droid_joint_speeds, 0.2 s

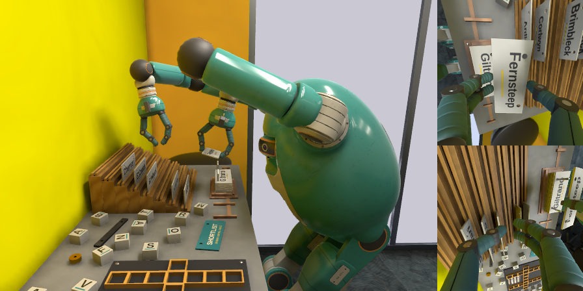R joints 124 50 -76 82 117 -96 -113, 508 -61 182, -21 11 -97, -97 8 22, 11, tips 0 -15 145, 12 14 147, -12 13 146. L joints 141 30 -82 121 -84 83 112, 330 -68 141, 30 2 -95, 94 -16 29, 55, tips 0 36 145, 12 -35 146, -12 -35 147. Torso joints 386. Base. Camera 367 946 414, -5 -97 -24, -100 6 -1

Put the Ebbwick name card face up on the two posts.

[0.13, -0.18, -0.09, 0.07, -0.54, 0.22, 0.08, 0.91, 0.000, 0.000, 0.000, 0.000, 0.000, 0.000, 0.000, 0.000, 0.000, -0.22, 0.04, 0.12, -0.15, 0.39, -0.08, -0.06, 0.58, 0.000, -0.008, 0.000, 0.000, 0.000, 0.000, 0.000, 0.000, 0.000, 0.000, 0.000, 0.000, 0.00]
